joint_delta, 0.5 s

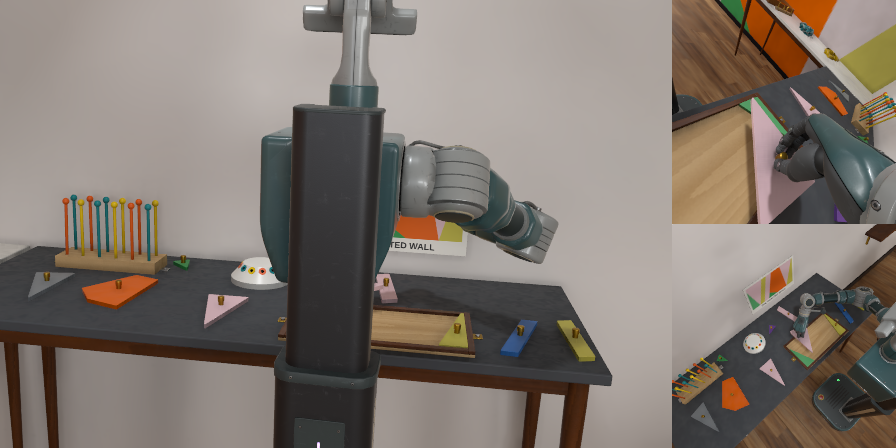R joints 63 29 -69 94 99 -78 -54, 450 38 93, -6 0 -100, -39 92 2, 6, tips 14 37 125, 21 57 124, 3 58 122, -9 33 67, -20 34 61. Torso joints 662. Base. Camera -1041 -143 569, 96 14 -23, 15 -99 4

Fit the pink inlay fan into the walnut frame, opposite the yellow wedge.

R509403455430527429355494t500513496i500495498m501495497r500499501l501500500 B500500500
